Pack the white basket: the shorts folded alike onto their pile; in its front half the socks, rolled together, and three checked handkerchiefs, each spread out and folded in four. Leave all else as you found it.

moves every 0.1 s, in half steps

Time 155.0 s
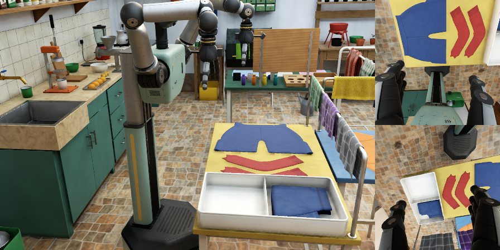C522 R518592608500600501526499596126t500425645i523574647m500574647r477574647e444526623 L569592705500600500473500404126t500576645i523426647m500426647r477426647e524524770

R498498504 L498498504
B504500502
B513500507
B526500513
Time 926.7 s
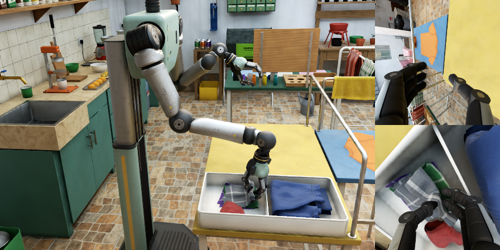C522 R559700572479598504578519440000t500493644i523517646m500511647r477534647e488629593 L582616702578561484440579512046t500532645i523469647m500469646r477469647e482632749

R500500497498512504500i500505501
Ri500506502
hold
R499500498500500500500
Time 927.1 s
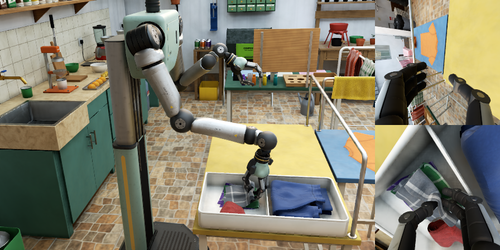C522 R559700572478597504574519436000t500493644i523519647m500511647r477534647e489629593 L582616702578561484440579511046t500532645i523469647m500469646r477469647e482632749

hold
Ri500503500
hold
Ri500502499
hold
R499502498502490499500
R497502500503480495500i500505501
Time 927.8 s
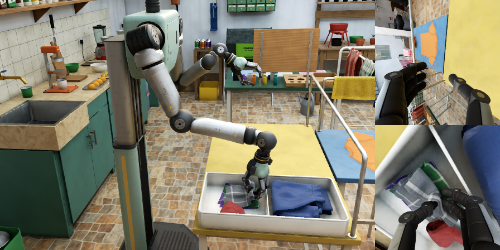C522 R559700571479598504578519440000t500493644i523518646m500511647r477534647e489629593 L583616702578561484440579512046t500532645i523469647m500469646r477469647e482632749

R496502501504476492500
R496502501502476493500i500504501
R496502501502474493500i500503501
R496500501502474493500i500500501
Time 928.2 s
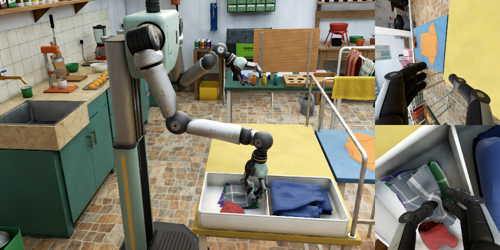C522 R559701571484599502588515456000t500493644i523522647m500511647r477534647e484631594 L583616702578561484440579512046t500532645i523469647m500469646r477469647e482632749

R496502501504476492500i500498500
R496502501504476492500
R494502502501476492500
R494500499501476492500
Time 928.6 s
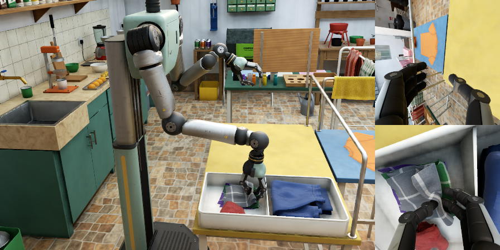C522 R558701572490600501596510473000t500493644i523520647m500511647r477534647e480633597 L583616702578561484440579512046t500532645i523469647m500469646r477469647e482632749

R494500499502484496500
R497500500
hold
hold
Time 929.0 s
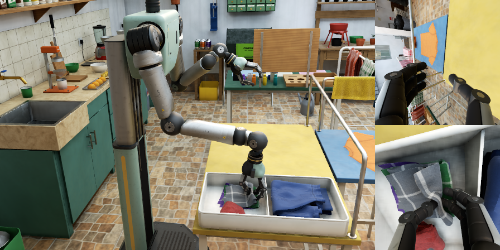C522 R558702572491600502597509478000t500493644i523520647m500511647r477534647e479633597 L583616702578561484440579512046t500532645i523469647m500469646r477469647e482632749

Rt500504498i500503500m500502500r500496500
Rt500509495
Rt500509495m500502500
Ri500503500m500502500r500496501
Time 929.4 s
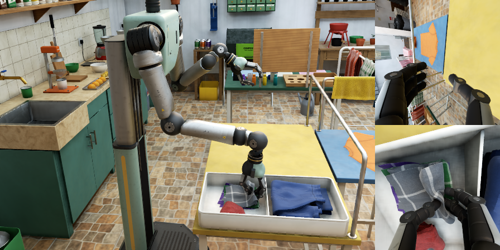C522 R558702572491600502597509477000t500498641i523523647m500515647r477531647e479633597 L582616702578561484440579512046t500532645i523469647m500469646r477469647e482632749

Rt500505497m500502500r500496500
Rm500502500r500496500
Rt500503498m500502499r500495499
Rm500502500
